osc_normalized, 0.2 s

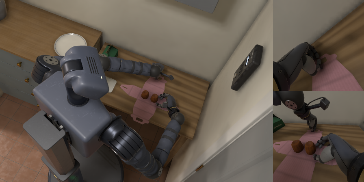R 528 -110 18, -9 66 -75, 96 25 11, 31, tips 15 23 124, 24 70 126, 6 69 125, -10 40 66, -22 39 59. L 671 16 -5, 2 0 -100, -95 -32 -2, 0, tips 17 -34 106, 19 -55 107, 6 -43 73, -10 -41 64, -21 -39 58. Base. Camera -218 -401 1448, 42 26 -87, 67 -74 10

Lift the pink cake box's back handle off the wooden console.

[0.000, 0.000, 0.000, 0.000, 0.000, 0.000, 0.26, 0.000, 0.000, 0.000, 0.000, 0.000, 0.000, 0.005, 0.006, 0.000, 0.000, 0.000, 0.000, 0.000, 0.000, 0.000, -0.001, 0.000, 0.024, 0.024, -0.041, -0.002, 0.99, 0.000, 0.000, 0.000, 0.006, 0.007, -0.002, 0.000, -0.001, -0.009, 0.000, -0.003, -0.010, 0.000, -0.007, -0.010, 0.000, 0.000, 0.000]
